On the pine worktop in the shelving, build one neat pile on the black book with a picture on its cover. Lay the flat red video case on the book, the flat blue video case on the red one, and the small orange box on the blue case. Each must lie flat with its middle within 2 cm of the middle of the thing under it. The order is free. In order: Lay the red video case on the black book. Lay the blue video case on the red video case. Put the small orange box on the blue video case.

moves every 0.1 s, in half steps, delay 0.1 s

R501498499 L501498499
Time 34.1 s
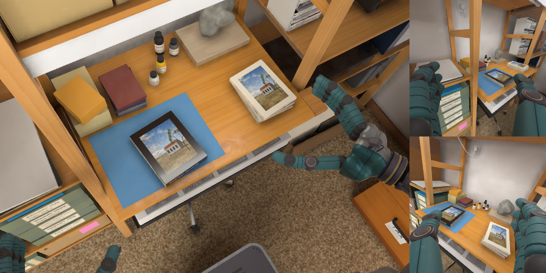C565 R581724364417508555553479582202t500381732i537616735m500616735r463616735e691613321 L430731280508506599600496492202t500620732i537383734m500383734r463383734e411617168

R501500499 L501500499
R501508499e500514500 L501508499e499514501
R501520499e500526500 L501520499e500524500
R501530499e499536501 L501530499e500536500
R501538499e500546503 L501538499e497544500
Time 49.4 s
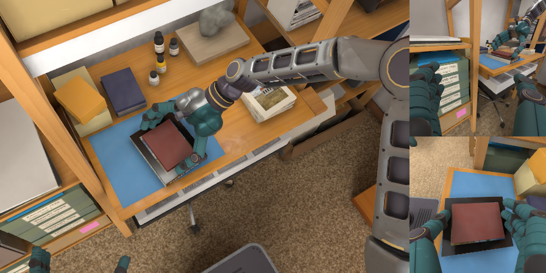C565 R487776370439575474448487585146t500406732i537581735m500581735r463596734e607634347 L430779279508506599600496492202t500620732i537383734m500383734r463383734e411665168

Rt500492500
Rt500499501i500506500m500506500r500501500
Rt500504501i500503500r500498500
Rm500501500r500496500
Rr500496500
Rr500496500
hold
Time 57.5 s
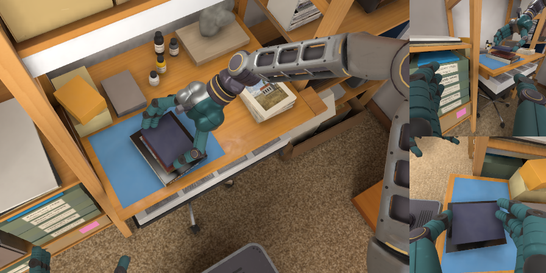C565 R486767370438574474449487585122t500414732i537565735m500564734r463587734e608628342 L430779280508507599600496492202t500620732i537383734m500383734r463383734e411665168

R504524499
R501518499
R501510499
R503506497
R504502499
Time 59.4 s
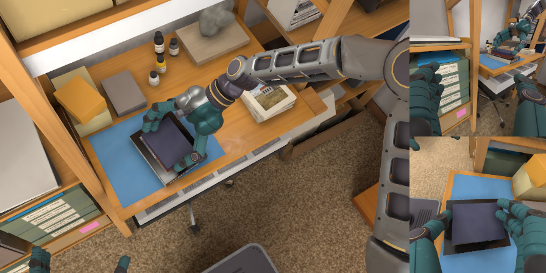C565 R486773370438574474448487584125t500412732i537566735m500565734r463590734e608632345 L430779279508506599600496492202t500620732i537383734m500383734r463383734e411665168

Rt500490500i500516500m500516500r500509500
Rt500489500i500523500m500524500r500513500
Ri500523500m500526500r500515501
Rt500494500i500516500r500509501
Rt500498500r500502501
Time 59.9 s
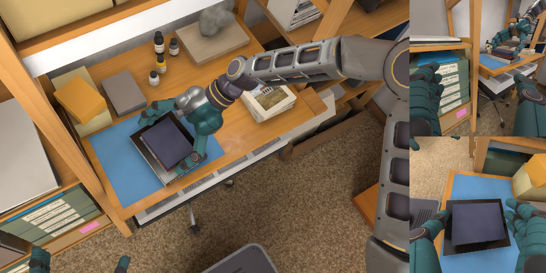C565 R486773370438574474448487584162t500401732i537591735m500592735r463606734e608632345 L430779279508506599600496492202t500620732i537383734m500383734r463383734e411665168

Rr500497500
Rr500495500
Rr500495500
Ri500501499r500496500
Rr500496499
Rr500496500
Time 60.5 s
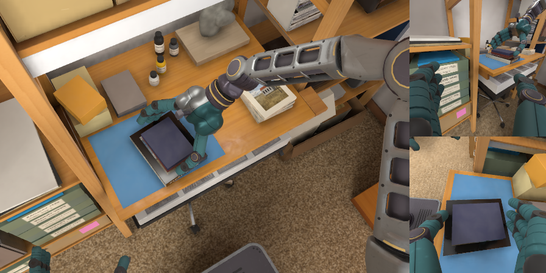C565 R486773370438574474448487584168t500400732i537596735m500596735r463600735e608632345 L430779279508506599600496492202t500620732i537383734m500383734r463383734e411665168

Rt500501500r500497500
R503496500i500498500m500499500
R503482500t500507500i500492500m500493500r500493500
R501462504t500512500i500487500m500488500r500489500
R483446511500510500500i500487500m500488500r500489500
R458438520499522501500t500508500i500487500m500488500r500488500
R435440526500530503500t500505500i500489500m500488500r500488500
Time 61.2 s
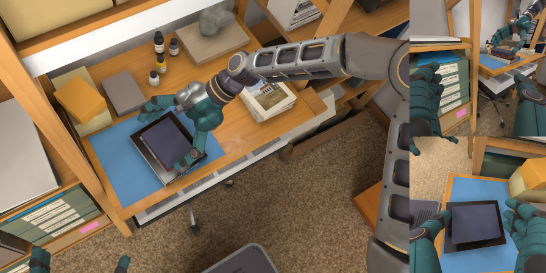C565 R485766371437574476451486586149t500409732i537585734m500586735r463588735e608628342 L430779279508506599600496492202t500620732i537383734m500383734r463383734e411665168

R422446530501532501500t500505500i500494500m500495500r500489500
R424456529500532503500t500507500i500496500m500495500r500495500
R431462527501534504500t500509500r500496500
R437468525501536504500t500499500i500498500m500498500r500499500
R439472522503536503500t500505500i500495500m500494500r500494500
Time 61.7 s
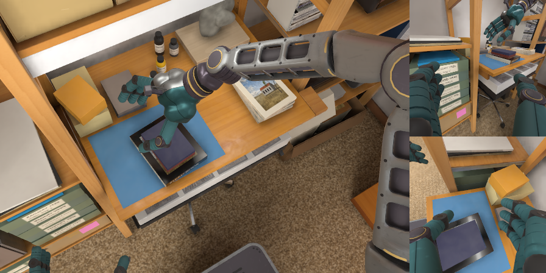C565 R467755379433573492475488596132t500416732i537576734m500576735r463576735e598622336 L430779280508506599600496492202t500620732i537383734m500383734r463383734e411665168

R439476522503536503500t500502500i500499500m500499500r500499500
R439478522503536503500t500505500i500499500m500498500r500499500
R438480523503538503500t500504500i500502500m500502500
R437482525503538503500r500501500
R438484523503534503500
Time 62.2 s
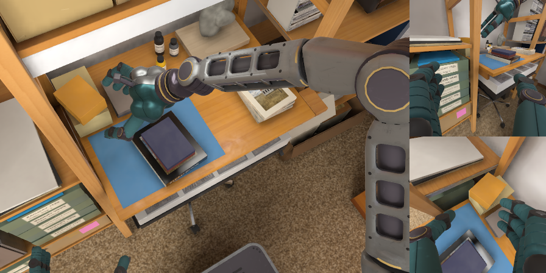C565 R447748387433572517512489599124t500421732i537573734m500573735r463573735e582617328 L430779279508506599600496492202t500620732i537383734m500383734r463383734e411665168

R441486520503530500500e401494447
R441488523503528500500e391500437
R434488527504530501500e376508426
R431490525504528501500e371516421
R441490520506522500500e388522429
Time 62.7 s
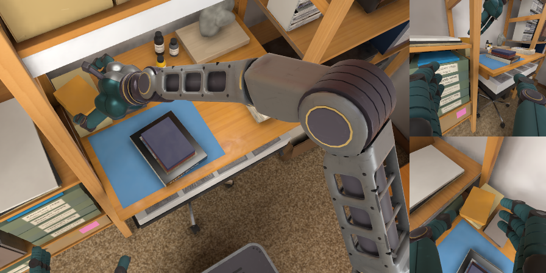C565 R430745395439572534539490592123t500423732i537574734m500574735r463574735e557616313 L430779279508506599600496492202t500620732i537383734m500383734r463383734e411665168

R455490517506516500500
R477494512
R496496504
R504498501503502500500
hold
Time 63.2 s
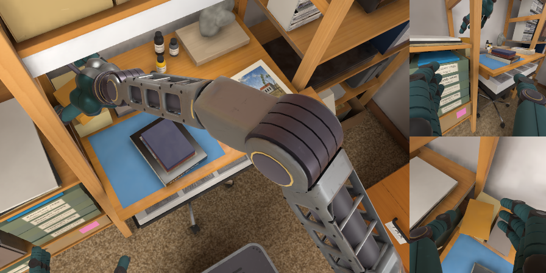C565 R419744399443571541549489586123t500423732i537574734m500574735r463574735e540619303 L430779279508506599600496492202t500620732i537383734m500383734r463383734e411665168

hold
R503496497
R504496499
hold
R506496500
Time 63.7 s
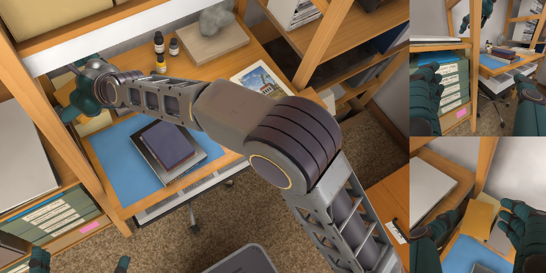C565 R419744399443571542550489586123t500423732i537574734m500574735r463574735e539619302 L430779279508506599600496492202t500620732i537383734m500383734r463383734e411665168

hold
hold
hold
R499518507
R496538513
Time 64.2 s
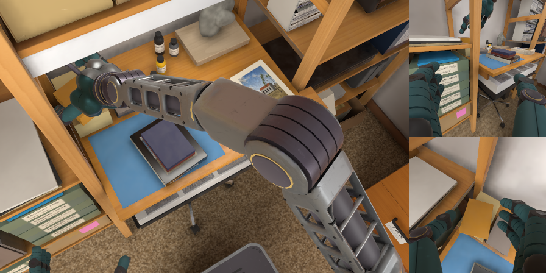C565 R420744399443571542550489586123t500423732i537574734m500574735r463574735e540619302 L430779280508506599600496492202t500620732i537383734m500383734r463383734e411665168

R496552513
R499548507
R500536500
R504522501
R503510500
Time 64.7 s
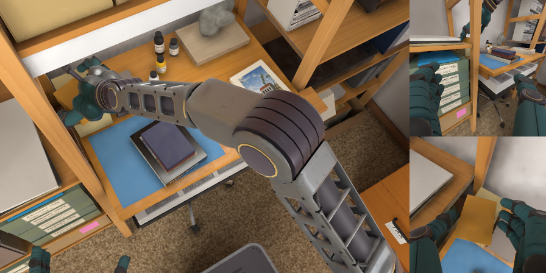C565 R418756401444571542550488586123t500423732i537574734m500574735r463574735e537626309 L430779280508507599600496492202t500620732i537383734m500383734r463383734e411665168

hold
hold
hold
R503496497
hold
R501496499
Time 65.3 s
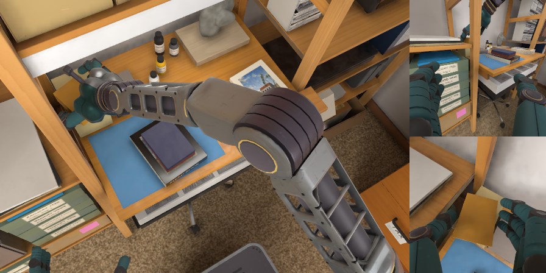C565 R418758401443571542550489586123t500423732i537574734m500574735r463574735e537627310 L430779279508506599600496492202t500620732i537383734m500383734r463383734e411665168

R501496499
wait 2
Rt500502500i500497500m500497500r500497500
Rt500508500i500491500m500492500r500492500
Rt500511500i500487500m500488500r500488500
Rt500511500i500488500m500488500r500488500
Rt500511500i500488500m500496500r500488500
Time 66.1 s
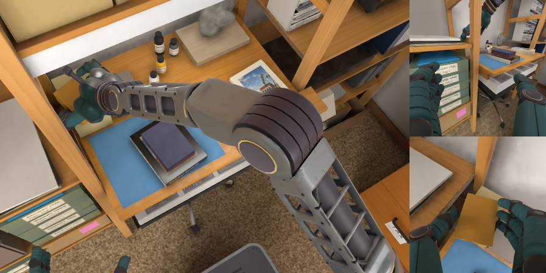C565 R418758401443571542550489586108t500430732i537565734m500566735r463565735e537627310 L430779279508506599600496492202t500620732i537383734m500383734r463383734e411665168

R501496499t500511500i500495500m500503500r500495500
Rt500499500i500495500r500495500
Rt500502500i500499500m500496500r500499500
Rt500508499i500496500m500489500r500495500
Rt500518497i500492499m500487499r500491498
Rt500520497i500491499m500488499r500490498
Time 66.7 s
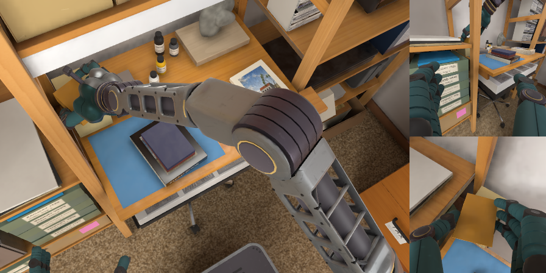C565 R418758401444571542550488586102t500435732i537556734m500566735r463557735e537627310 L430779279508506599600496492202t500620732i537383734m500383734r463383734e411665168

Rt500521497i500491499m500486499r500488498
Ri500494499m500484498r500487498
hold
Rt500517498i500499500m500484499
Rt500516498m500485499r500488499
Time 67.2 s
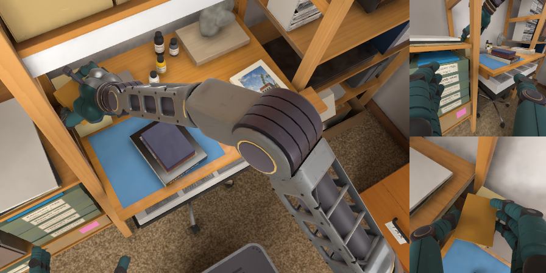C565 R418758401443571542550488586097t500439732i537545733m500565735r463556734e537627310 L430779279508506599600496492202t500620732i537383734m500383734r463383734e411665168

Rt500515498i500501501r500489499
Rm500486499
R504494501t500514498i500501500
hold
Rr500490499
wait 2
R507480496
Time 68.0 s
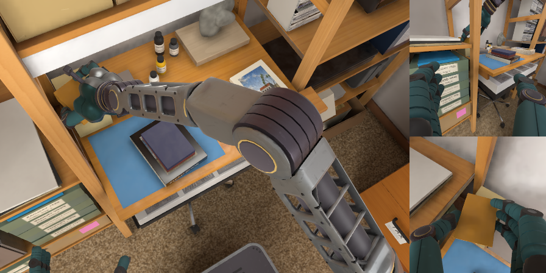C565 R418758402444571542550489586097t500439732i537546733m500565735r463556735e537627310 L430779280508506599600496492202t500620732i537383734m500383734r463383734e411665168

R517466491
R541462481501502501500
R565472471500504500500
R582484465500504500500
R587492462499506499500
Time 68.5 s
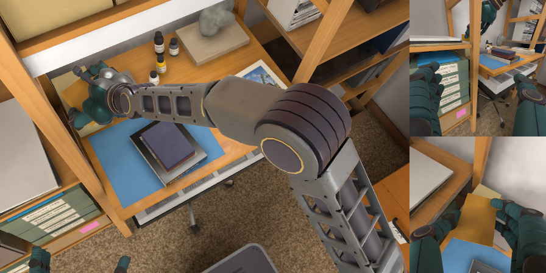C565 R428751397444570544551488585097t500439732i537546733m500565735r463556735e544619307 L430779279509506599600496492202t500620732i537383734m500383734r463383734e411665168

R593500462497506497500
R592500461497506497500
R593502462497508497500
R592502461496508499500
R590506460497508497500
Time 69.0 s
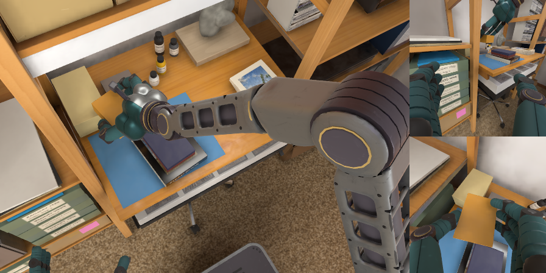C565 R452751386446570548557488581097t500439732i537546733m500565735r463556735e561608305 L430779279509506599600496492202t500620732i537383734m500383734r463383734e411665168

R592510461497508497500
R590516462497508497500
R590520462497506497500
R583522464497506497500
R576520468
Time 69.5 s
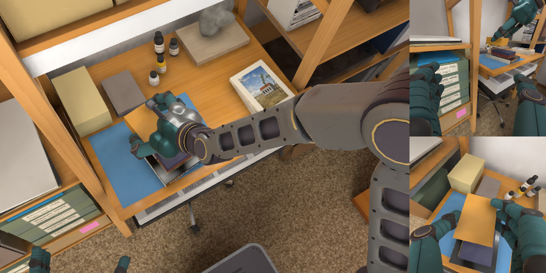C565 R476755376450570551562488578097t500439732i537546733m500565735r463556735e575602304 L430779279509506599600496492202t500620732i537383734m500383734r463383734e411665168

R558516475499502499500
R544512484
R523506491497502497500
hold
hold
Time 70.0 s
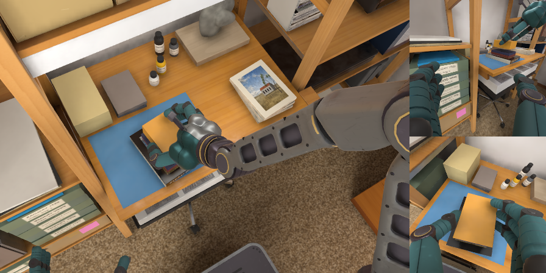C565 R488759371451571551564488576097t500439732i537546733m500565735r463556735e582601305 L430779280508506599600496492202t500620732i537383734m500383734r463383734e411665168

hold
hold
hold
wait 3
R503512500
R506526500
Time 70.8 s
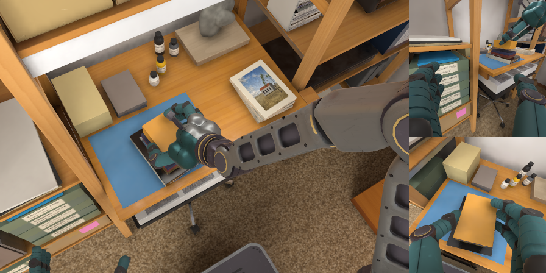C565 R488759371452571551564488576097t500439732i537546733m500565735r463556735e582601305 L430779280508506599600496492202t500620732i537383734m500383734r463383734e411665168

R506524500
R504512499
R504502499
hold
hold
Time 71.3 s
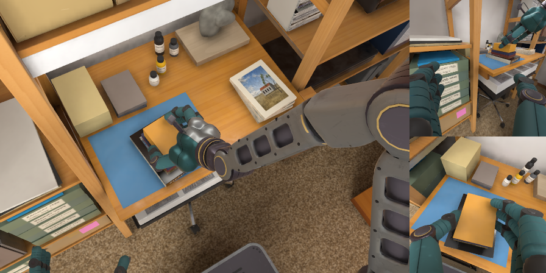C565 R488764371452571551564488576097t500439732i537546733m500565735r463556735e579604309 L430779280508507599600496492202t500620732i537383734m500383734r463383734e411665168

R503496500
hold
R503500500
R503502500
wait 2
R503496500
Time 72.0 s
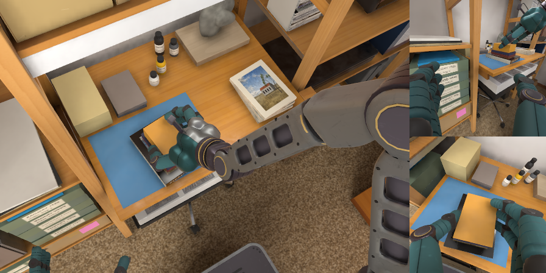C565 R488765371452571551564488576097t500439732i537546733m500565735r463556735e579604309 L430779279508506599600496492202t500620732i537383734m500383734r463383734e411665168

hold
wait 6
Rt500510499m500490499r500492499
R501500499t500503500m500497500r500498500
R503502497t500499500i500501500m500501500r500501500
Rt500499500i500502500m500501500r500501500
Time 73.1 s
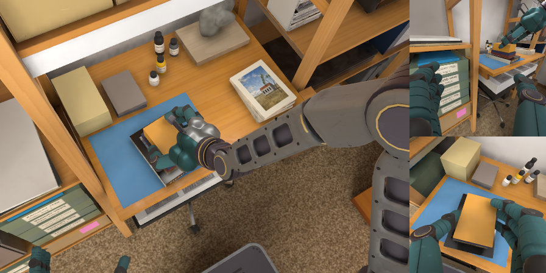C565 R488765371452571551564488576098t500439732i537546733m500565735r463556735e579604309 L430779279508506599600496492202t500620732i537383734m500383734r463383734e411665168

Rt500498500i500503500m500502500r500502500
Rt500498500i500503500m500502500r500502500
Rt500494500i500509500m500506500r500508500
Rt500487500i500520501m500511500r500513500
Rt500487500i500522501m500511500r500513500
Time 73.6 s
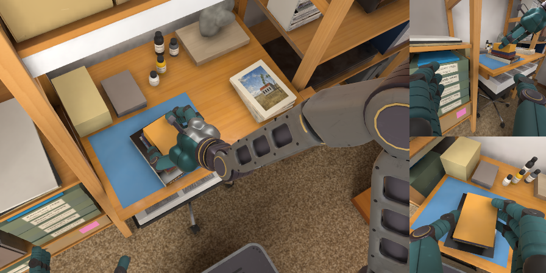C565 R488765371452571551564488576105t500435732i537550733m500569735r463560735e579604309 L430779279508507599600496492202t500620732i537383734m500383734r463383734e411665168

Rt500491500i500517501m500506500
Rt500497500m500501500
Rm500498500
Rm500496500
R503496500m500495500
hold
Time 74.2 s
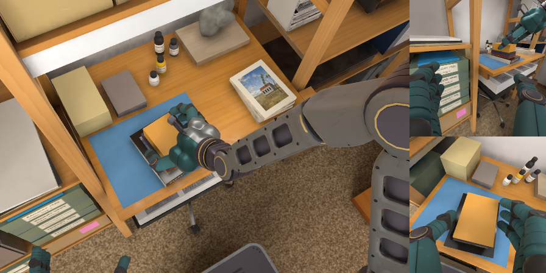C565 R488765371452571551564488576125t500424732i537573735m500577735r463573735e579604309 L430779279508506599600496492202t500620732i537383734m500383734r463383734e411665168

hold
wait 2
R503492500
R504476499
R510456496
R521436498
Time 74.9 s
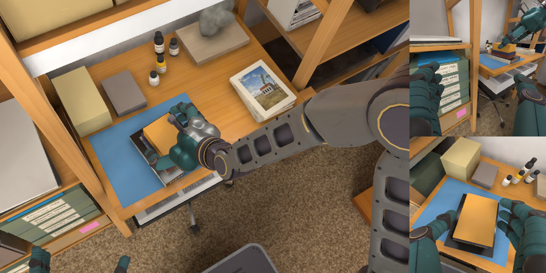C565 R488763371452571551564488576121t500424732i537573735m500574735r463573735e580603308 L430779280508506599600496492202t500620732i537383734m500383734r463383734e411665168

R535426504
R552426512
R562432516
R567440521
R562448519
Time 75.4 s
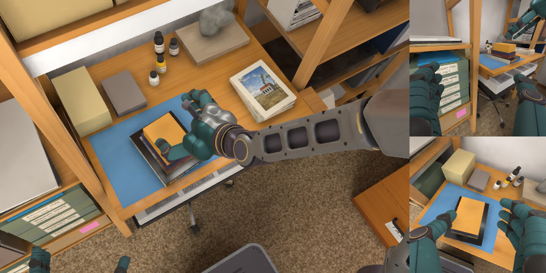C565 R497747372452571551564488576121t500424732i537573735m500574735r463573735e599594296 L430779279509506599600496492202t500620732i537383734m500383734r463383734e411665168

R551462517
R537474511
R518486507
hold
hold
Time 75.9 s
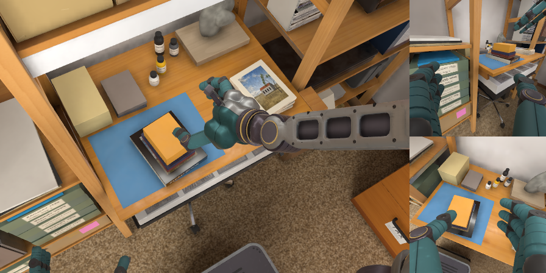C565 R510736376451571550563489577121t500424732i537573735m500574735r463573735e613591289 L430779279509506599600496492202t500620732i537383734m500383734r463383734e411665168

R503498500
hold
hold
hold
hold
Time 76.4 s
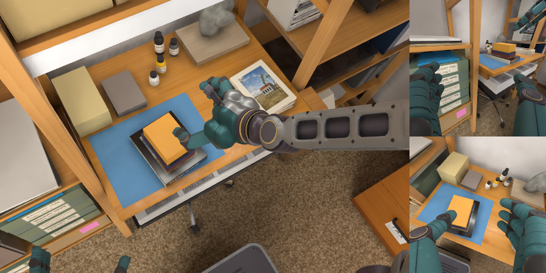C565 R510737376452571551564488576121t500424732i537573735m500574735r463573735e613591289 L430779280508506599600496492202t500620732i537383734m500383734r463383734e411665168

hold
hold
hold
hold
hold
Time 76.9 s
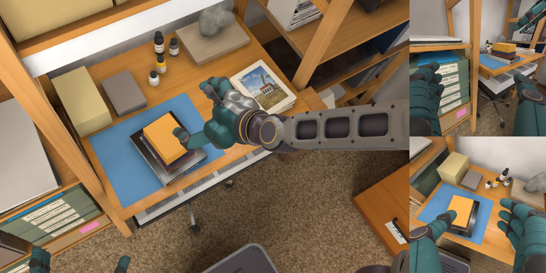C565 R510737376452571551564488576121t500424732i537573735m500574735r463573735e613591289 L430779280508507599600496492202t500620732i537383734m500383734r463383734e411665168

done
